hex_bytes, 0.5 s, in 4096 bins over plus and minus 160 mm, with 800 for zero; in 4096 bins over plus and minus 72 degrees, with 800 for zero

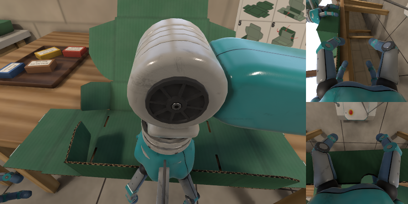R 17 277 117, 0 100 5, -63 -3 78, 111, tips 0 -62 123, 62 0 123, 0 62 123, -62 0 123. L -269 341 82, 93 21 29, 9 64 -77, 75, tips 0 44 123, 44 0 123, 0 -44 123, -44 0 123. Base. Head 7 42. Camera 1049, 0 67 75, 100 0 0

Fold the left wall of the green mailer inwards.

80080080080080080025980080080080080080080080080080180080EB064C482C7AB85382B67E800800800800800800800800800800800800800800800800800
